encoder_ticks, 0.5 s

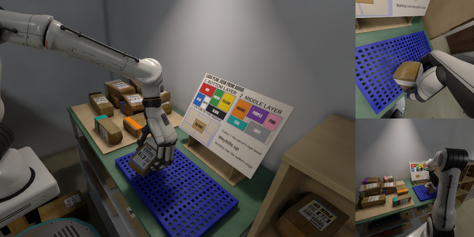R joints 35 12 102 -43 75 25, 441 -327 137, -31 29 -91, 19 -91 -36, 68, tips 22 21 177, 30 110 178, 6 110 178, -18 109 173, -39 106 155. Torso joints 476. Base. Camera 67 -735 625, 68 53 -51, 65 -76 8
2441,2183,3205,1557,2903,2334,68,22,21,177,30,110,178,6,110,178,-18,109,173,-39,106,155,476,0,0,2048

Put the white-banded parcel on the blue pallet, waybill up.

2349,2302,3123,1315,3123,2489,52,22,38,175,30,100,177,6,103,177,-18,108,173,-39,106,155,476,0,0,2048
